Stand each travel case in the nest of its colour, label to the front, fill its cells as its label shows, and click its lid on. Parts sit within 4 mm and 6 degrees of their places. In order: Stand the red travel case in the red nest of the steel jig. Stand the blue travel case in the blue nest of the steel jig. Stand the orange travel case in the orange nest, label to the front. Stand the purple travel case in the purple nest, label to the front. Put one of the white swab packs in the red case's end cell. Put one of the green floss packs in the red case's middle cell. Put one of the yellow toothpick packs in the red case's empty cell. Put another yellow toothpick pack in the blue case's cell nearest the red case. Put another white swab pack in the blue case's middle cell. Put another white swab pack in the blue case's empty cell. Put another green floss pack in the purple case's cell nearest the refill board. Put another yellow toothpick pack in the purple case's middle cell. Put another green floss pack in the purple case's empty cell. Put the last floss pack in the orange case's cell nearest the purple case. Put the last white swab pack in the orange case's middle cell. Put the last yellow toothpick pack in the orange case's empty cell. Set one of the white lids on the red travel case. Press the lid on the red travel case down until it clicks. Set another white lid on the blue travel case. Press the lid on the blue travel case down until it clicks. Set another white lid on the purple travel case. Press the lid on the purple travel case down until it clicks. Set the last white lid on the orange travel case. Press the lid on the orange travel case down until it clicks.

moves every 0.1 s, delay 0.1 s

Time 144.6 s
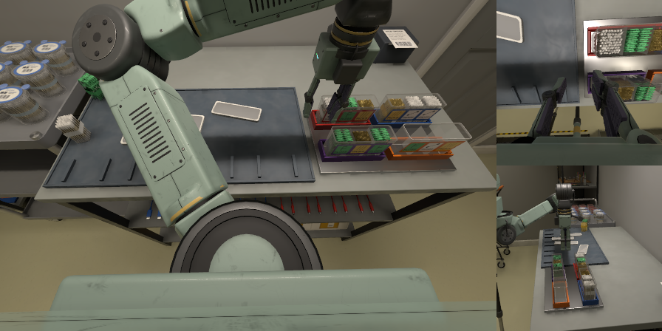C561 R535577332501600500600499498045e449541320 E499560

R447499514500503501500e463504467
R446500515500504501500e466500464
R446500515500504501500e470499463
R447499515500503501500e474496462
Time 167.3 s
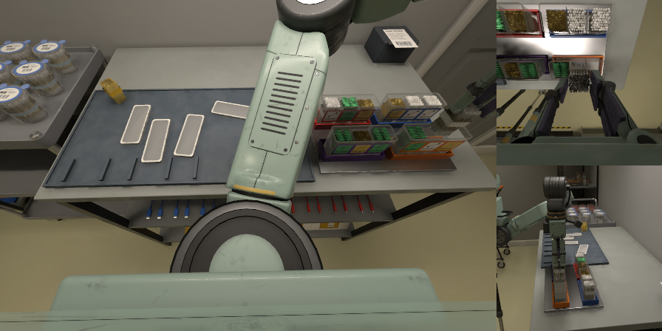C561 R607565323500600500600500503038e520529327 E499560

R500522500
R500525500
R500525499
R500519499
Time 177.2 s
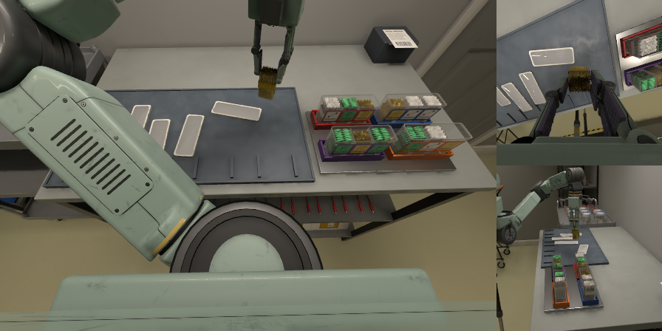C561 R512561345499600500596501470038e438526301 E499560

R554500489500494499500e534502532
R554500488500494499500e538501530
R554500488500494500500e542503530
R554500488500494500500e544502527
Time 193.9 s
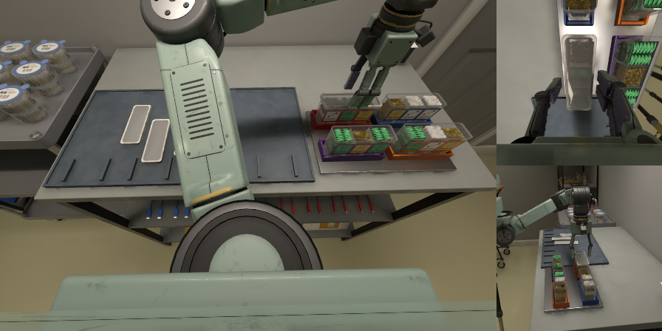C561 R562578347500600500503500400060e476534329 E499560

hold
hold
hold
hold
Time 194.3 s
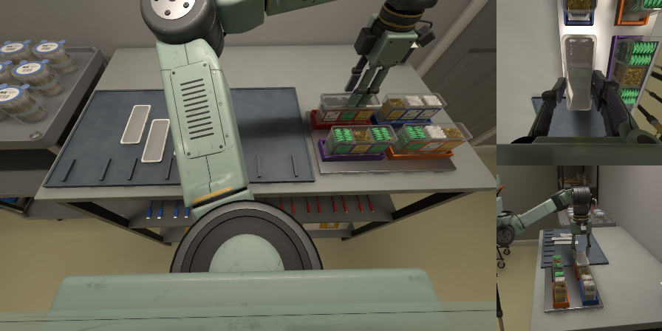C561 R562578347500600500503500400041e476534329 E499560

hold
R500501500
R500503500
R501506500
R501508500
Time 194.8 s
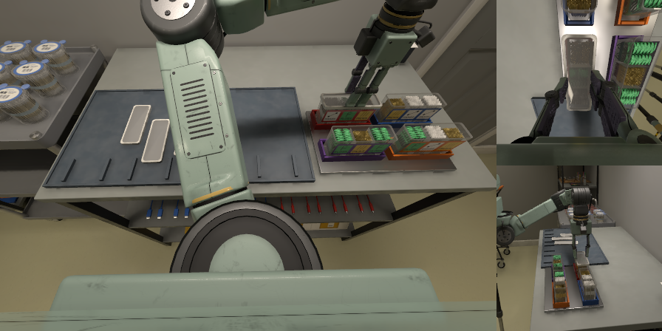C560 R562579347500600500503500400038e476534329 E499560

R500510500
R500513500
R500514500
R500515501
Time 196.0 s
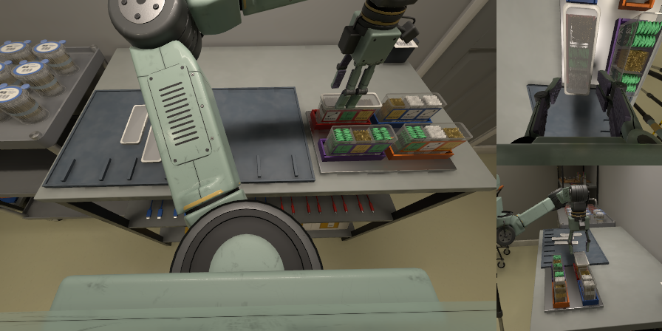C560 R551576346500600501512501401065e467533326 E499560

R456499495499481501500
R456499495499480501500
R457499495500480500500
R457499495500480500500
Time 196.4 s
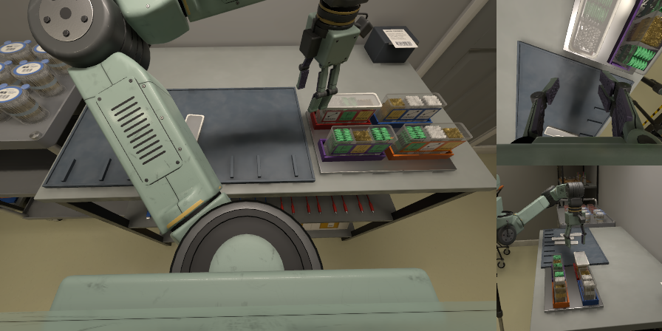C561 R531575344500600500539500408068e450532315 E499560

R458499495499481501500
R458500496499481501500
R458500496500481500500
R458500495500481500500
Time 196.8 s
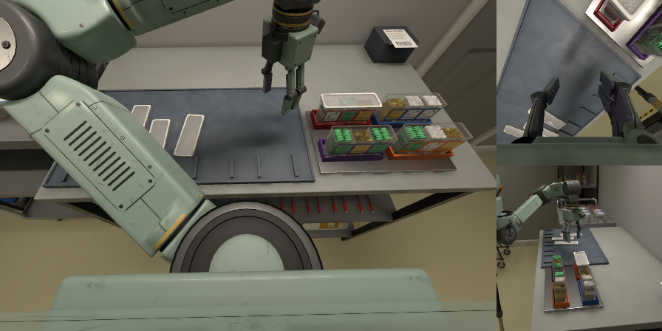C561 R513575341500600500564500423068e436532302 E499560

R457501495499480501500
R458502496499481501500
R457503495500481500500
R457504495500480500500
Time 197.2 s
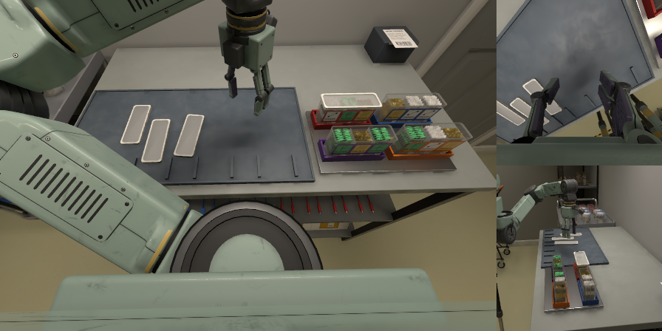C561 R495576339500600500584500445068e425533288 E499560

R458505495500481501500
R458507496500481501500
R458510496500481500500
R456514495499481500500
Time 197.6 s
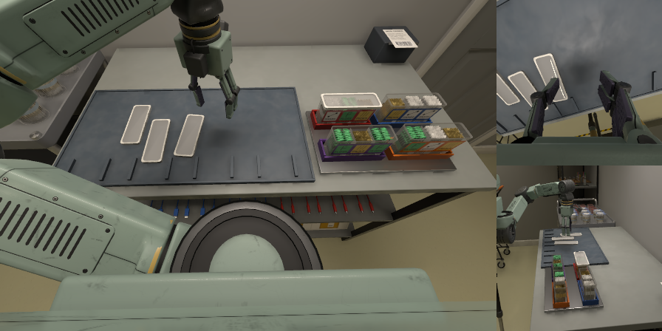C561 R476578337500600501596500472068e418536272 E499560

R458522495500486501500
R461530496500490501500
R474530497
R489522499
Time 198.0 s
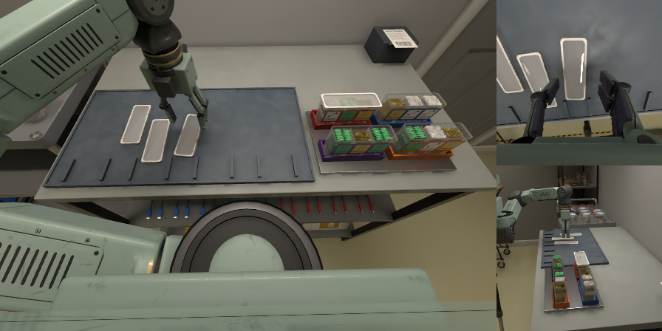C560 R459589335500600500600500491068e413542259 E499560

R497513500
hold
hold
hold
R501505500
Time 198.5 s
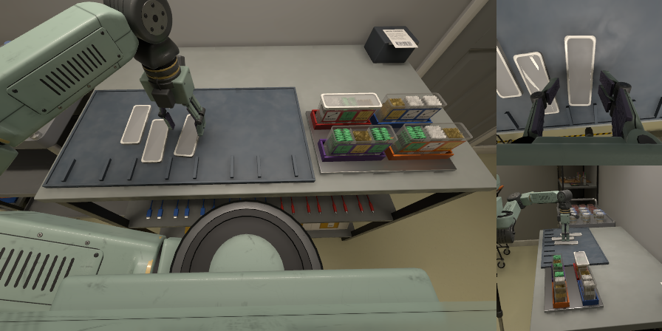C560 R457593335500600500600500491068e412545258 E499560

R501511500
R501514500
R501513500
R500510500
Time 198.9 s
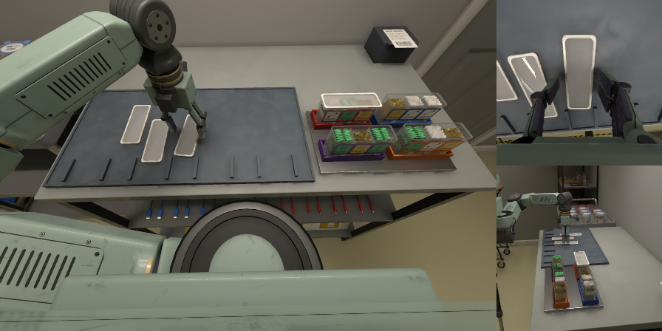C561 R458597335500600500600500490068e412547258 E499560

R500507500
hold
hold
R500500500500500500480
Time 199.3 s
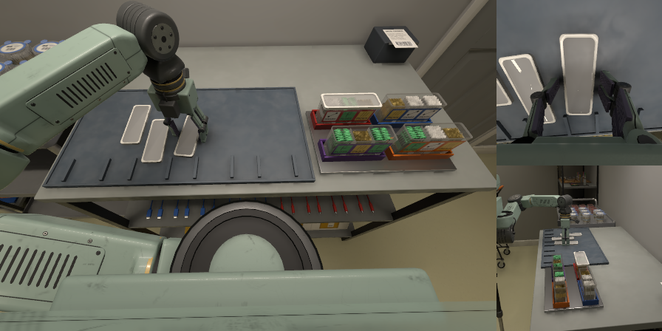C561 R458600335500600500600500490068e411548258 E499560

hold
hold
hold
hold
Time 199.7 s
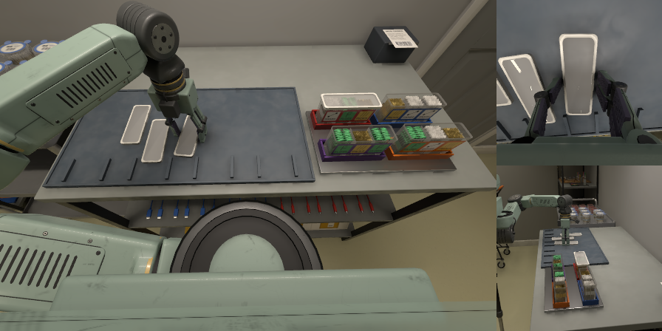C560 R458600335500600500600500490058e411548258 E499560

hold
R500499500
R500492500
R503482500
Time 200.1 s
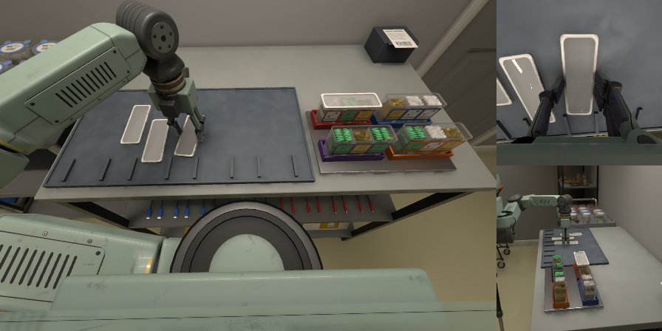C561 R458600335500600500600500490051e411548258 E499560

R513470501
R524463502500502500500
R535465503500505500500
R543471504500509500500
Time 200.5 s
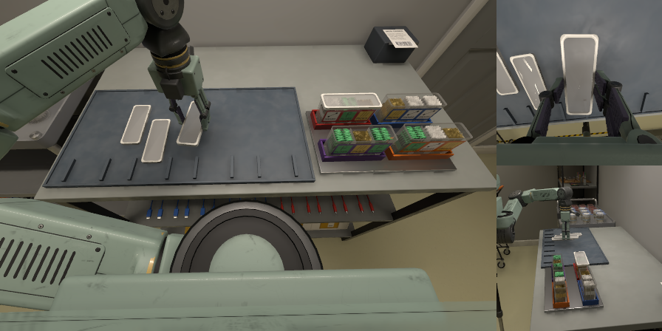C561 R465586335500600500599500488051e414542261 E499560

R548478505500513500500
R550483505500516500500
R553486505500517500500
R554489504500518499500
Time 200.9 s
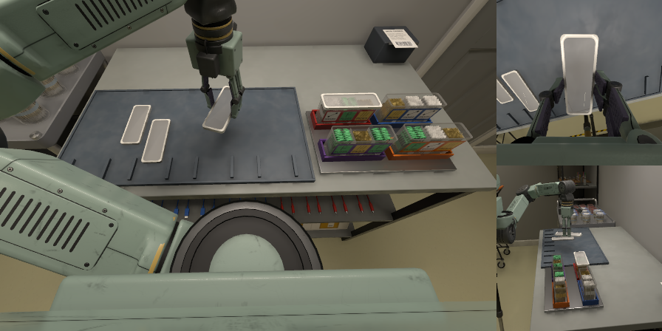C561 R486577337499600500595501468051e420534275 E499560

R553492504499518499500
R553494505500518499500e527503549
R554496505500517499500e528511552
R553498505500517499500e533506546
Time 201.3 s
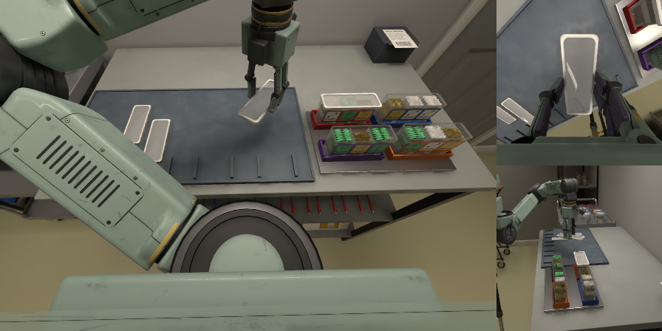C560 R509574339500600500583500444051e431531294 E499560

R554499505500517500500
R554499505501517500500
R553500505501517499500
R553500505500518499500
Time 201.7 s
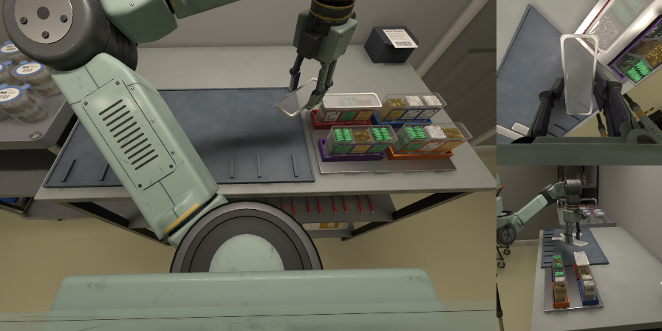C561 R533573342499600500566500425051e447530312 E499560

R554500505500518500500
R553501504500517500500
R554501505501517499500
R553500505501518499500
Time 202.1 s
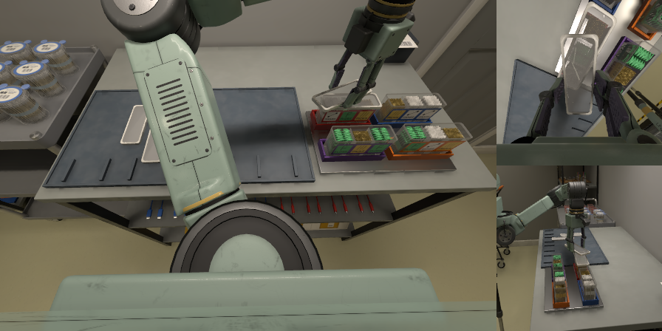C561 R556573344499600499544500410051e468530324 E499560

R553500505500518499500
R554501506500517499500
R553502506501516499500
R554502505501515499500
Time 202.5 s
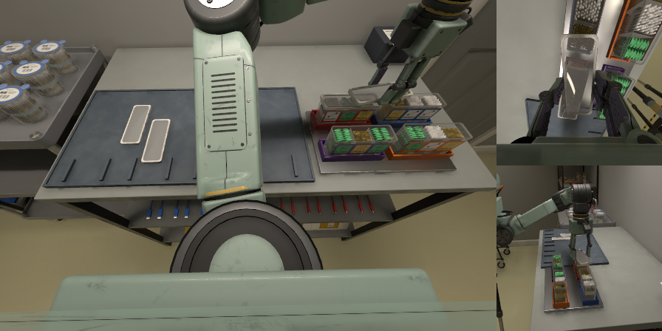C561 R579573346499600499520499402051e490532331 E499560

R553502505501512499500
R549503506501508499500
R538504505501504499500
R524503503
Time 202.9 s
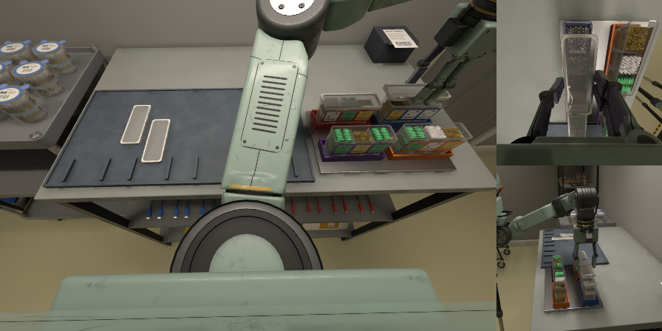C561 R601574348499600500504500400051e513534331 E499560

R511502503
hold
R499501501500500500500
hold
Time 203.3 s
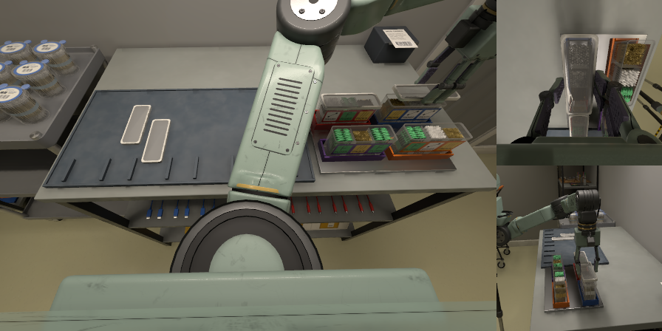C561 R606575349500600500504500400051e520535330 E499560

hold
R499503501
R498507501
R499511501
R500511501
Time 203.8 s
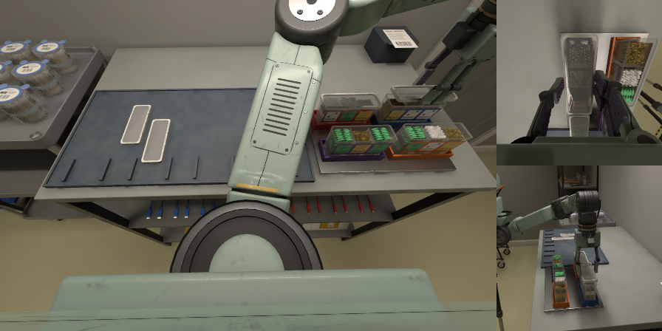C560 R605577349500600500503500400051e519536331 E499560

R500509500
R499507500
hold
hold
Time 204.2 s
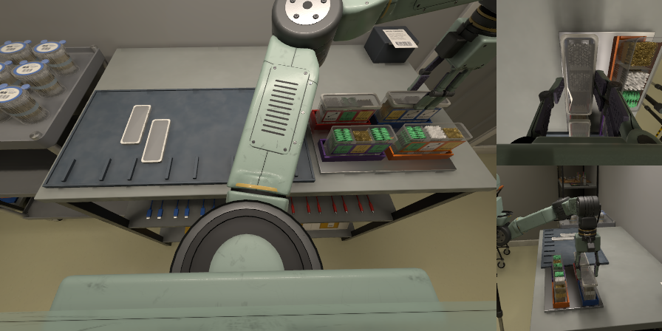C560 R605581349500600500503500400051e519538332 E499560

R500501500
hold
R500501500500500500509
hold
hold
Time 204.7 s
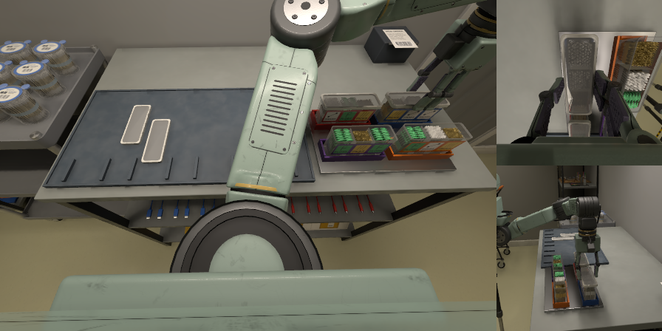C560 R605581349500600500503500400053e518538332 E499560

hold
R500499500
R500497500
R500494500
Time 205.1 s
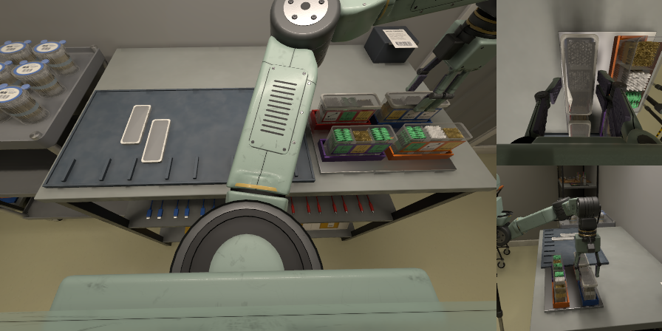C561 R605581349500600500503500400060e518538332 E499560

R500493500
R500494500
hold
R500499500
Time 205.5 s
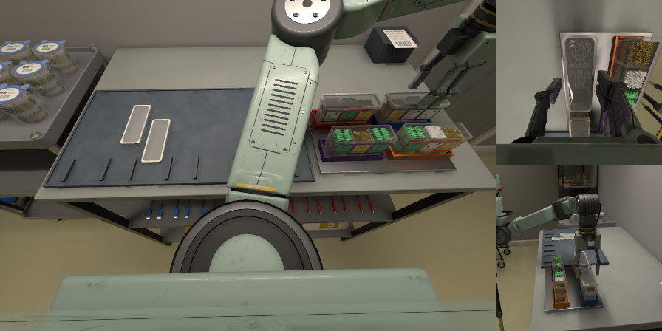C560 R605579349500600500503500400060e519537331 E499560

R500500500500500500478
hold
hold
hold
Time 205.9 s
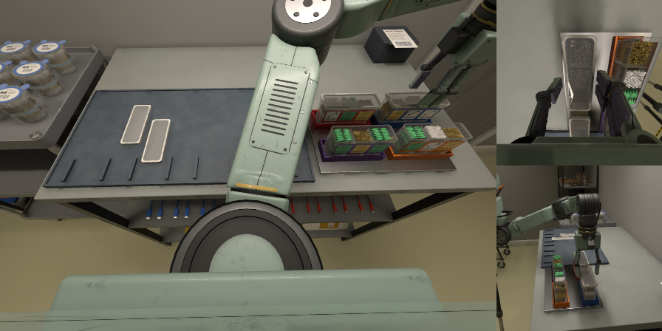C561 R605578349500600500504500400055e519537331 E499560

hold
hold
hold
R500503500
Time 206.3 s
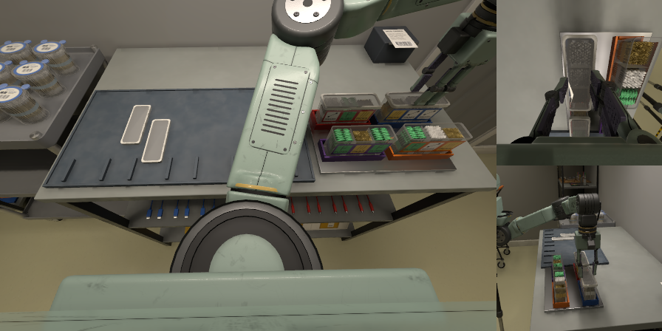C561 R605578349500600500503500400038e519537331 E499560

R501506499
R500507500
R500510500
R500513500
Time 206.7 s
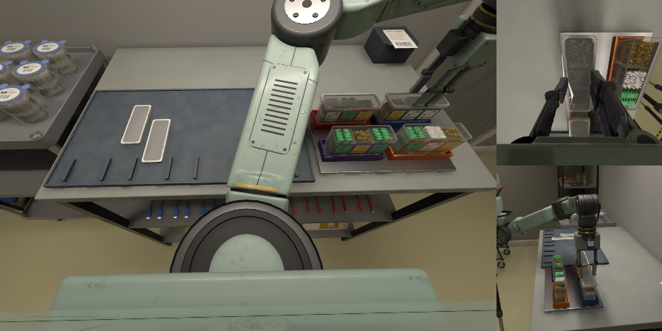C560 R605579349500600500503500400038e519537332 E499560

R500515501
hold
hold
R500506501499500501529
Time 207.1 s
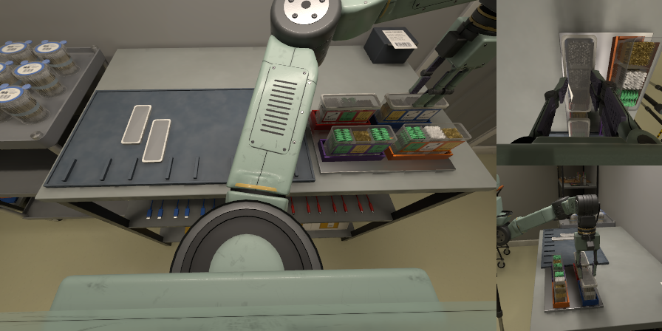C560 R605579349501600501503501400039e519538332 E499560

R497498500
R481493498500498500500
R462490494500496500500
R450491493500494500500
